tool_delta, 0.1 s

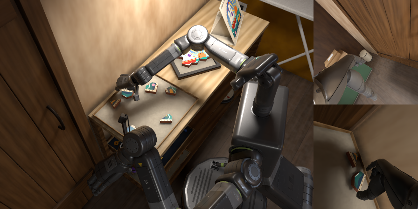R -177 1191 925, 4 95 32, -99 0 13, 49, tips 15 3 124, 15 91 126, 6 43 74, -10 40 66, -21 39 59. L -157 877 337, 0 100 1, 93 -1 36, 96, tips 15 12 123, 21 -106 124, 4 -106 125, -13 -107 122, -28 -104 102. Base. Camera 1240, -1 82 57, 100 1 0

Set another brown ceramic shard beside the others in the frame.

R502500507500500500494t501505500i500497500m500500499r500500500l499500499 L500500500500500500500 B500500500
